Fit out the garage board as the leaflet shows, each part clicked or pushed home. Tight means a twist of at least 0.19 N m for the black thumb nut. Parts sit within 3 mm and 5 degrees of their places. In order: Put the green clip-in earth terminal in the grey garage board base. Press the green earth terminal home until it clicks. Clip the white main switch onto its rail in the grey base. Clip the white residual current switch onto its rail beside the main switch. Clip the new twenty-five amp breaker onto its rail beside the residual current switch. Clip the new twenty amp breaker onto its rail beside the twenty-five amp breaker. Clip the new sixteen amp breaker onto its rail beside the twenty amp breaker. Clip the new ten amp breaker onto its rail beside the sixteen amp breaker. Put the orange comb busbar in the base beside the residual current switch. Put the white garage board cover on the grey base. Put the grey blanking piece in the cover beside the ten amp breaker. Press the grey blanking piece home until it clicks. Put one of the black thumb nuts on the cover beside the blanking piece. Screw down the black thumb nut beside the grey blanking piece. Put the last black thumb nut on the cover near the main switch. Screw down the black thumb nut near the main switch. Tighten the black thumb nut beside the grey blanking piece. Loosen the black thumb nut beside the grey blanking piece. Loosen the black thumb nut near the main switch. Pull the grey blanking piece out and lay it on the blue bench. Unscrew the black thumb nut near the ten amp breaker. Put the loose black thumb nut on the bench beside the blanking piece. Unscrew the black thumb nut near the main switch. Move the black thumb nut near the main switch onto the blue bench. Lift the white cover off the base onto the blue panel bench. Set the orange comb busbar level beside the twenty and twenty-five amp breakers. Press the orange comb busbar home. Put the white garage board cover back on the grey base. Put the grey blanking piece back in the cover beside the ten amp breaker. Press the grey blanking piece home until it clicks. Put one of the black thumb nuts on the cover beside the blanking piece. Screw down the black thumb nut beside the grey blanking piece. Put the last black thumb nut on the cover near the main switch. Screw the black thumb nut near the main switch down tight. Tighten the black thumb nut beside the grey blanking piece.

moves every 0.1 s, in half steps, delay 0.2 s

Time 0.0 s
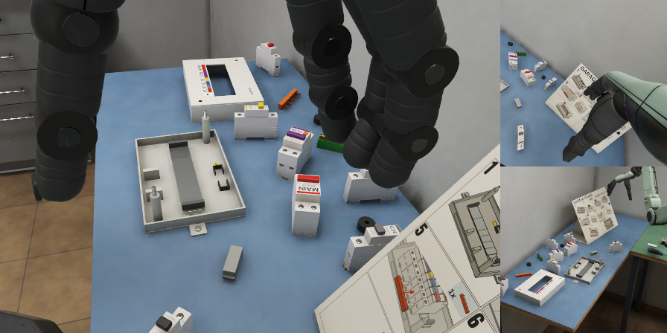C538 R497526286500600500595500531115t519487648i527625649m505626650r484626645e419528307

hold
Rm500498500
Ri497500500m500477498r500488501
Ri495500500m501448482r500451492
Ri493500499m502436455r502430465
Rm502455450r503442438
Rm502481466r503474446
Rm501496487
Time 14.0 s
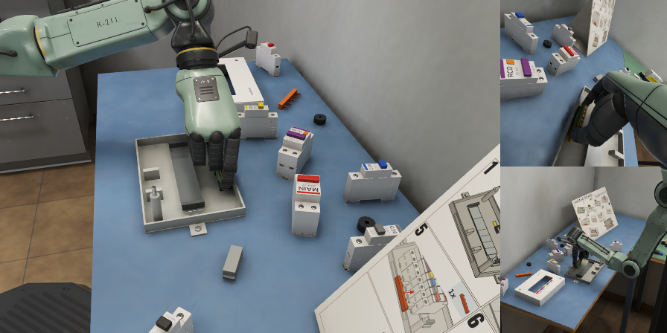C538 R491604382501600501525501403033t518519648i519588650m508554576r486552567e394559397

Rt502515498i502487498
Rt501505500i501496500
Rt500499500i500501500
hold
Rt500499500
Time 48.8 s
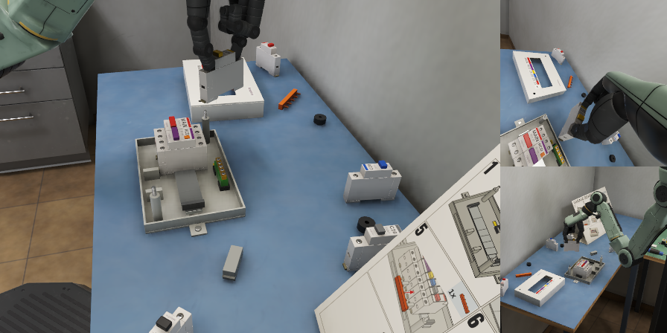C538 R487560395501600500577499564024t520526649i520584650m508554576r487550568e402557386

R454560445498550501500
R470586465498534501500
R486594480498518501500
R495586491
R497568497
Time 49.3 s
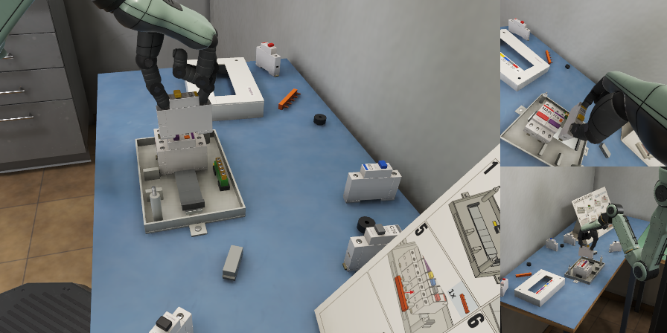C538 R477576382500600501596500528024t520526649i520584650m508554576r487552567e378562390

R499544498
R500520500499502498500
R500504500
hold
hold
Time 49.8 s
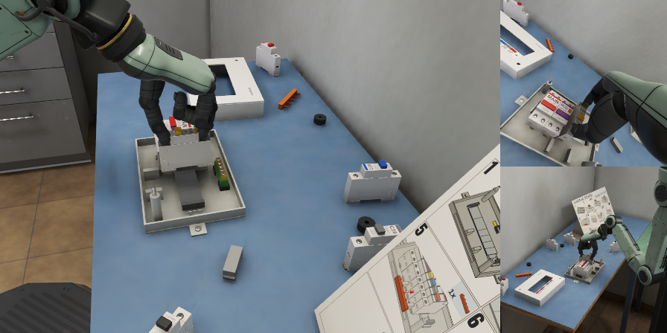C538 R476586382500600500596500527024t520526649i520584650m508554576r487552567e373562392

R501510504500500506500
R502522509501500510500
R504522507501500507500
R501518504
R497512500
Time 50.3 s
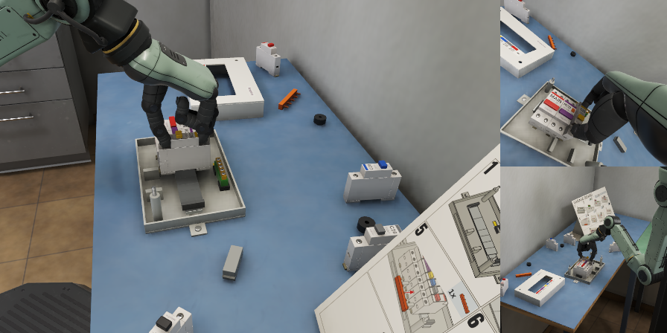C538 R477590383496600500596504527024t520526649i520584650m508554576r487552567e374562391

R493506498500500497500
R493502498502500496500
R494504500502500496500
R494512500500500497500
R497520500
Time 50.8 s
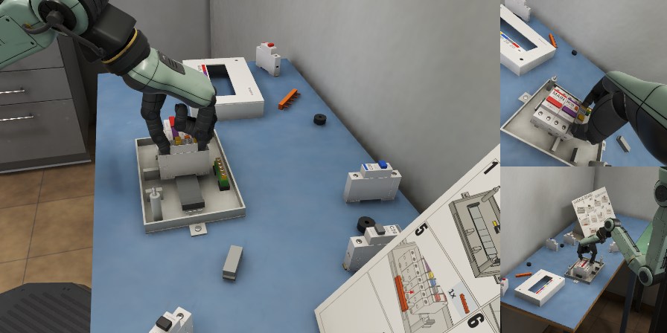C538 R476592383498600501596502527024t520526649i520584650m508554576r487552567e371562392

R497526500500500500500
R496536501
R498538501
R498536501
hold
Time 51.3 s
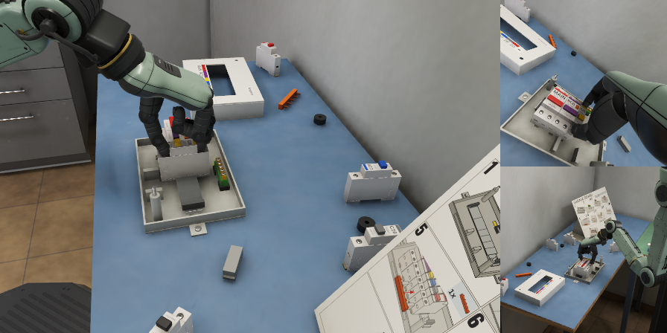C538 R476593383500600501596499527024t520526649i520584650m508554576r487552567e370562393

hold
R497530503t500510498i501490498
R498524501t501500500i500499500
R498518501t500499500i500501500
R497512500
R497504500t500499500i500502500
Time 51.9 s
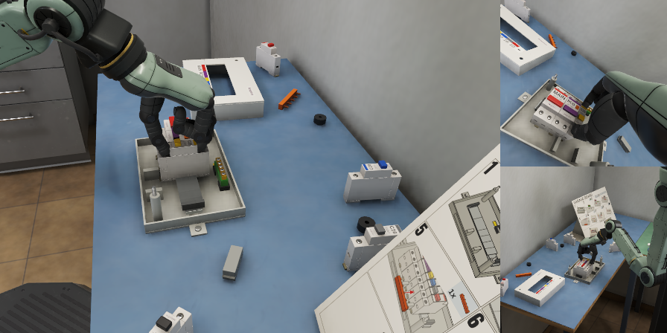C538 R476593383500600501596500527025t520525648i520584649m508554576r487552567e370563393

R500498500i500502500
R500494500t500495500i500505500m500500501r500500501
R500490500t500496500i500506500m500499506r500498505
R500478500t500498500m500500507r500499506
R500470500i500502500m500500507r500499506
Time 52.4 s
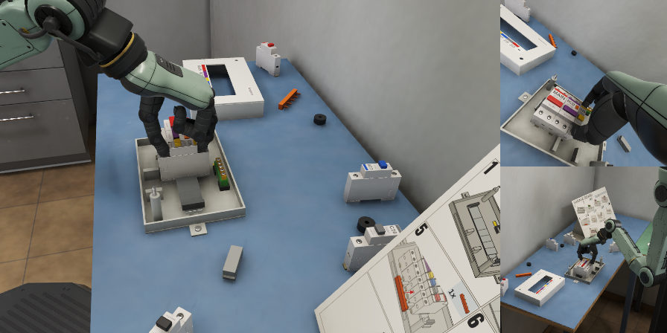C538 R476592383499600501596501527031t519522648i520589649m508554577r487552568e371562392

R500480500m500500507r500499506
Rr500498505
R500500500m500499504r500498504
hold
R504498499500502500500t500502500m500500501
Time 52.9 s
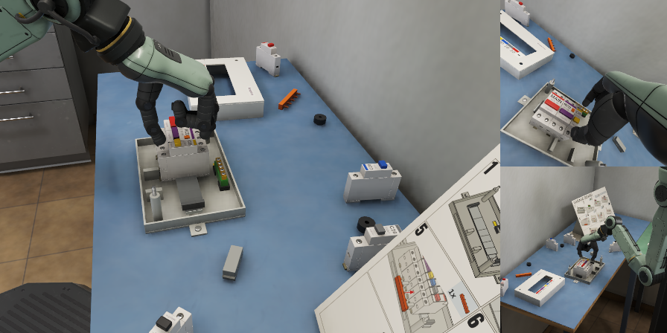C538 R476587383499600501596501527033t519521648i520592649m508553588r487549578e372562392

R526490497506516500500t500505500i500496500r500500501
R549480493510532502500
R575478487514548501500t500504500
R594482484517560499500i500497500
R601488483519566497500t500501500i500499500
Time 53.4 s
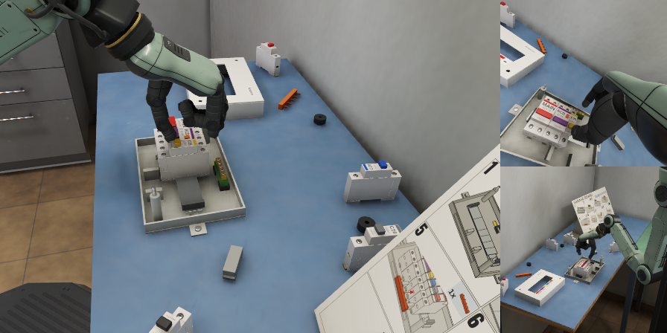C538 R483584382498600506600501510027t520525648i520589649m508552590r487548580e380562390

R599492485519566495500t500499500i500501500
R595496486516564491500t500501500i500498500
R592500485515564490500t500505499i500495500m500500499r500500499
R591502487514564486500t500499500i500501500m499500500
R589502488511562485500t500499500i499500500m500500501r500501500
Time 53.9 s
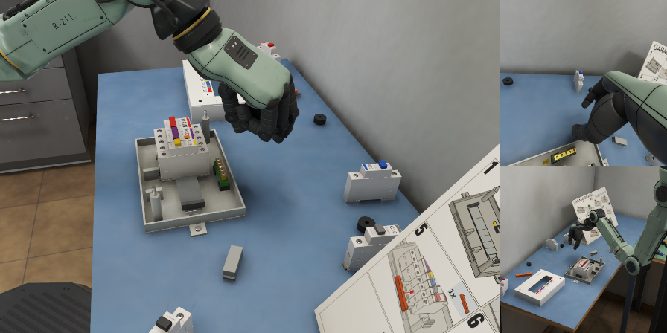C538 R511582378511597522587502451024t520526648i520587649m508553590r487548580e398558389

R585504489510560487500t500504500i500496500m500500499r500500499
R583504490508558485500t500500501i500501500m501500500r500500501
R582508492507556484500t500501500i500499500m500500501
R577510493504554483500t500497500i500501500m500500501r500500501
R570514493503550485500
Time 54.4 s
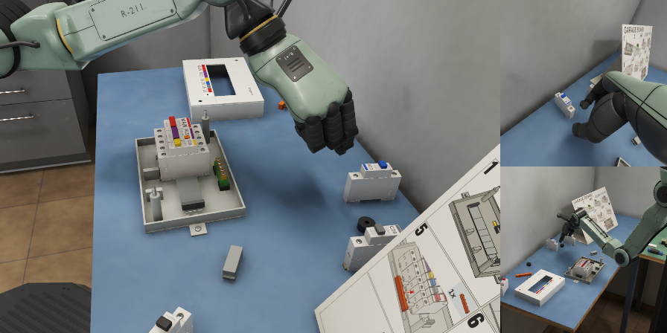C538 R536583375535592520547501412021t520528649i520585650m508552589r487548579e416551392

R554520496501538489500
R536524499499526493500
R516518500499514496500
R504506499
hold
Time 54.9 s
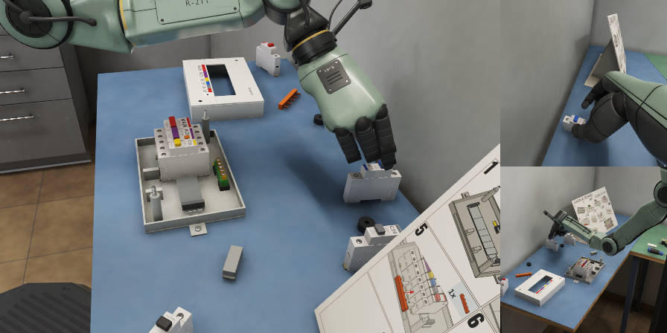C538 R551587373549587507513500401023t520526648i520586650m508552590r487548580e430543396

hold
R497518500t500501500i499501500
R496534501t500504500i500497500
R496536501t500505500
R497528500i500496500
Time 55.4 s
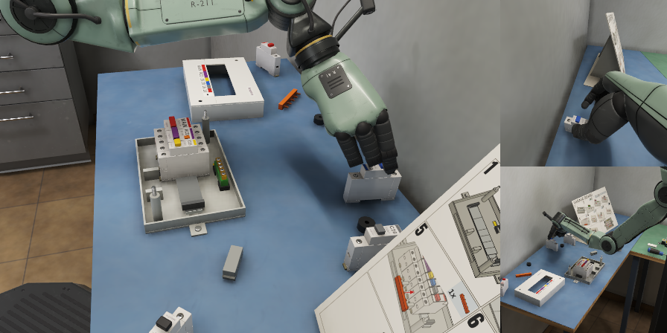C538 R551590373550587506512500401023t520527648i520586650m508552590r487548580e429543396

R497518500t500504500i500497500
R500508500i500496500
R500502500t499503500
Rt499503500i500496500
Rt500504500i501496500
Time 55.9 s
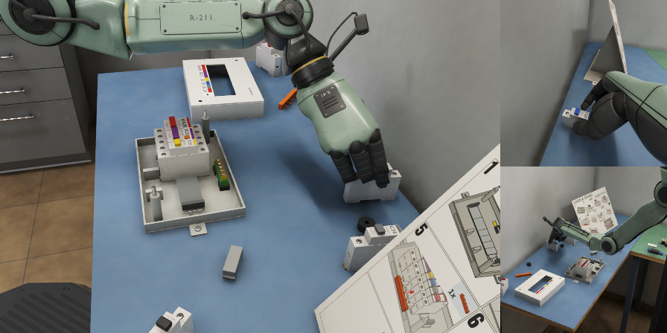C538 R551596373550587506512500401014t520533648i520580650m508552590r487548580e429543396

Ri500496500
Rt500503500i500496500
Rt500503500i500496500
Rt500504500i501496500
Rt500504500i501496500
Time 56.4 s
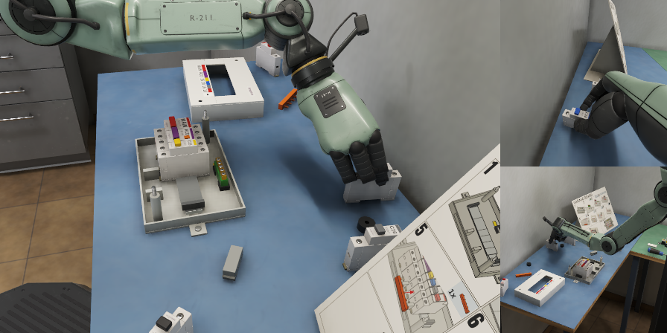C538 R551596373550587506512500401007t520538649i521575650m508552590r487548580e429543396

R500496500t500502499i500498499
R497490500500496500500t501507498i501493498m500500497r500500497
R486486499500480500500t502513496i502487496m500499496r500500496
R472484495500462500500t501514496i502486496
R464484494502452499500t502515495i502486495m500500496r500500496
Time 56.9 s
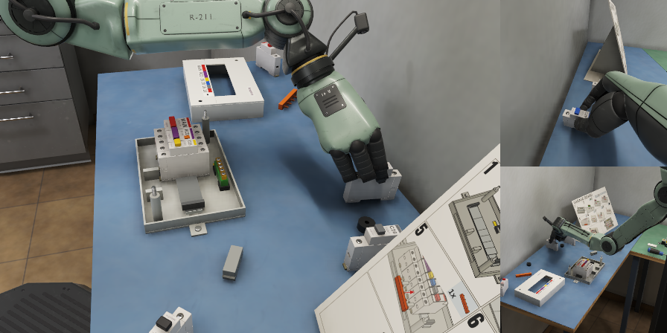C538 R550594373549587508516500401003t519540648i521572650m508552588r487549578e426545395

R462486495502450499500m500500496
R465492496500450500500m500500496r500500497
R468498496500450500500m500500496r500501497
R468498496502450499500
R466500494502450499500t502514496m500500496r500501497
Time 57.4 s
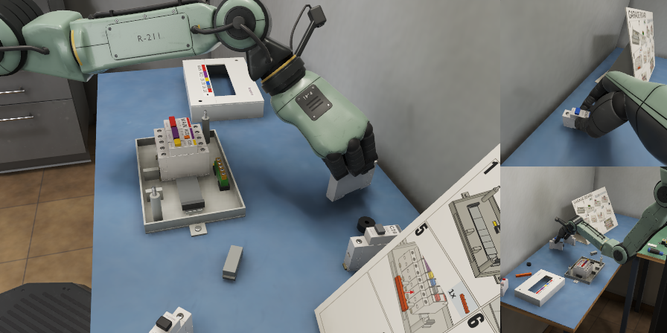C538 R541591373541587528557500418002t519541648i521571650m508552582r487549573e411553388

R466502494500450500500
R466504497500452500500m500501497r500501497
R469506497502452499500
R469508497501452502500
R475512498500458500500m500501499r500501499
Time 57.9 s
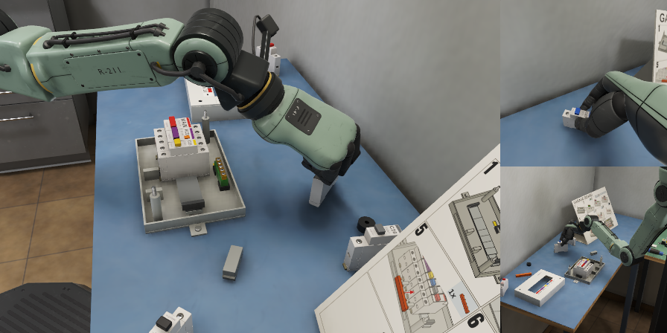C538 R531592372524587544588500452003t519540648i521571650m508553577r487550569e406555381

R480516498500468500500
R486516499501482502500
hold
hold
Rt502513496i502488496
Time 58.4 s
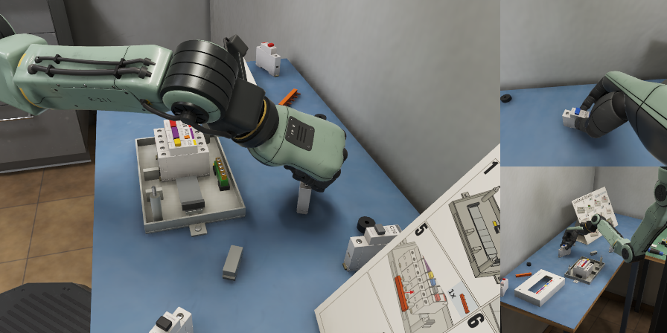C538 R525596372510587549598500480003t519540648i521571650m508554576r487551567e408553377

R500498500t501506499i501495499
Rt500499500i500501500
hold
Rt500499500
Ri500500499
R500496500t500498500i499502500
R500492500t501494500i499506500m500500502r500499502
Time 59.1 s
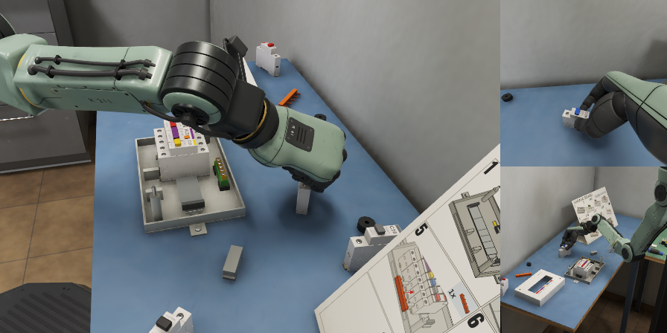C538 R525595372510587549598500479006t519538649i521573650m508554576r487551567e408553377

R500476500t501491500i499510500r500498506
R500464500500502500500t501489500i499511500m500499508r500497508
R498466501494516502500t500489500i499512500m500499505r500498508
R497478505488534505500t500489500i500511500m499499509r500499506
R496484508487544506500t500489500i500511500m499500507
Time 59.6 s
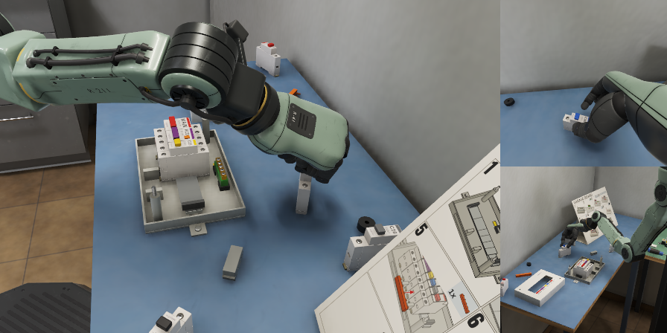C538 R525589372512587547597500474025t520526649i520587650m508553582r487548575e408554378

R496486508485550507500t500491500i500509500r500500502
R498488507484552509500t500494500m500500502
R500490506485554510500
R501492504486556514500
R502492506486558517500
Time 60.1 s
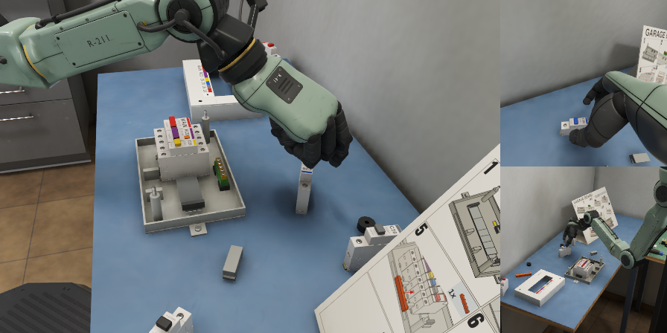C538 R524585373523594526574500433043t519514649i520599650m508552589r487548579e404556387

R502494506487560519500
R502496506490562519500
R504498505491562521500
R504500505495560522500
R504500505497558521500
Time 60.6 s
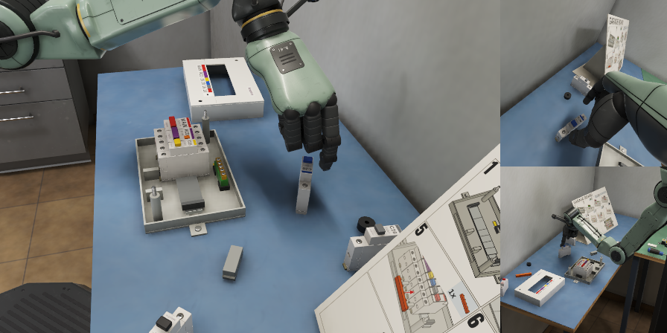C538 R525584373516599505526501404043t520513649i520599650m508552589r487548579e420549395

R503502503498550520500
R503506500500540516500
R501514502502530512500
R500516500501518507500
R499510498501508504500
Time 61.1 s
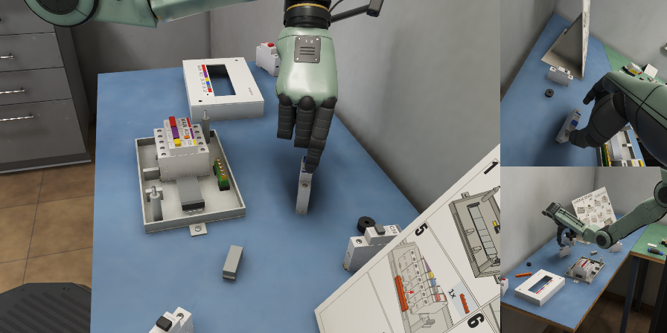C538 R525586373502600500483500401043t520513649i520599650m508552589r487548579e439535398

hold
hold
hold
R498514501498494501500t500504500i500497500
R497526503498490501500t500507500i500495500
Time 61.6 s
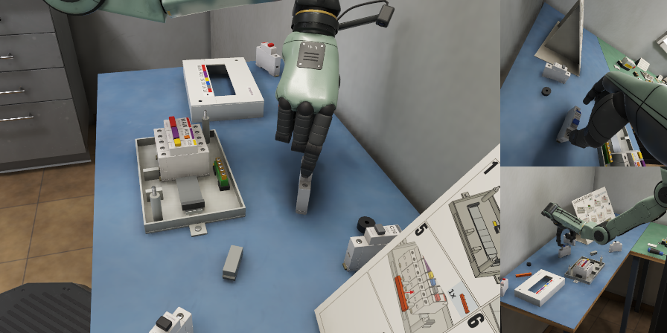C538 R525587373500600500479500402043t520513649i520599650m508552589r487548579e441533398

R496528501i500495500
R498522501499496498500t500505500i500495500
R500514500t500503500i500495500
R500506500t500503500i500495500
R500502500t500503500i500496500
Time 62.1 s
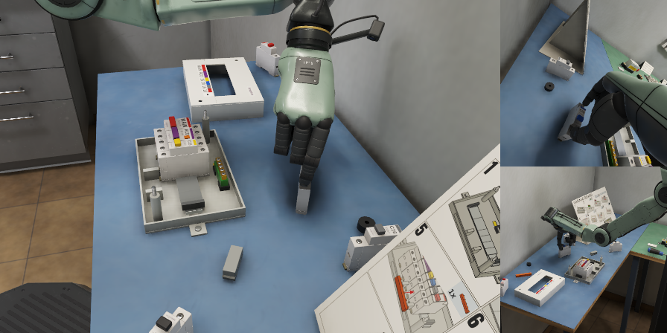C538 R524593373500600499485499401032t519521649i520592650m508552589r487548579e439535398

Rt500503500i500496500
Rt500504500i500496500
Rt500504500i500496500
Rt500504500i500496500
Ri500497500
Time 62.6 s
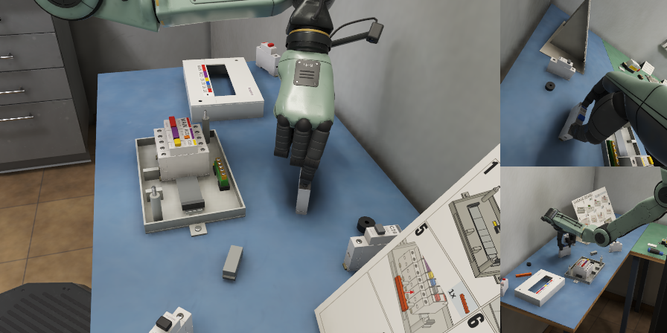C538 R524594373500600499485499401025t519526649i520587650m508552589r487548579e439535398

Rt501510498i501490498m500500498r500501498
Rt501517496i502484496m500500496r500500496
R500496500t501518496i502482496
R497486500500498500500t501519496i502481496m500500496r500500497
R490462501500490500500t502519496m500500496r500500497
R483442501502480499500m500500496r500500497
R476436502502472499500m500500496r500501497
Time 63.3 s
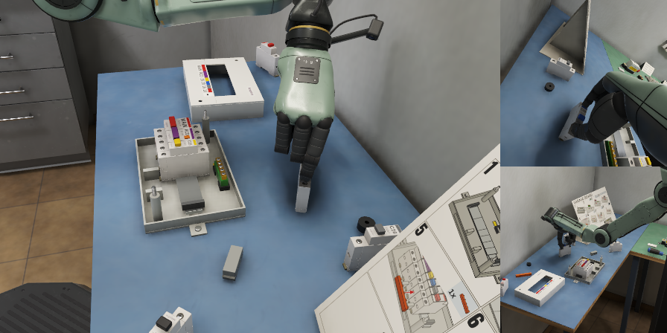C538 R524590373500600499488499401023t519527649i520585650m508552583r487549574e437536398

R470446502500464500500m500500496r500501497
R467452504498460501500
R466456503498458501500m500501497r500501497
R461458504500452500500
R456458503500448500500
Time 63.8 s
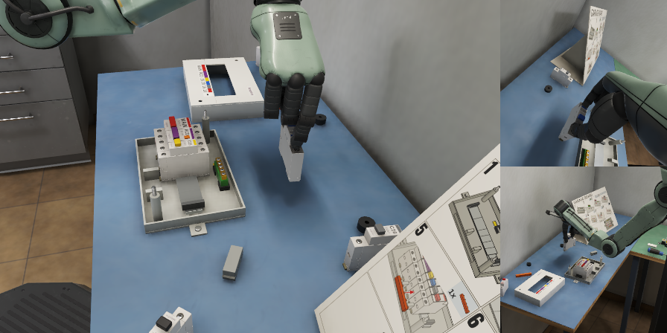C538 R516575374500600500522499403023t519527649i520585650m508553577r487550570e423547397

R451464504500442500500m500501499r500502499
R447474505501436502500
R444484505501432502500
R446492504500432500500
R446498504500432500500
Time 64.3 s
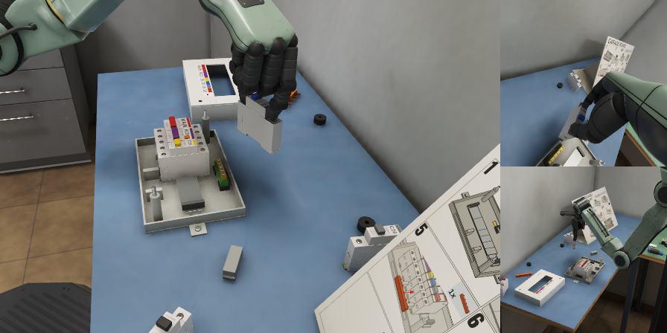C538 R502567375500600500572500431024t519527649i520585650m508554576r487552568e404556393

R444500505500432500500
R444500505500434500500
R446502504501434502500
R446518504501432502500
R449538504501434502500
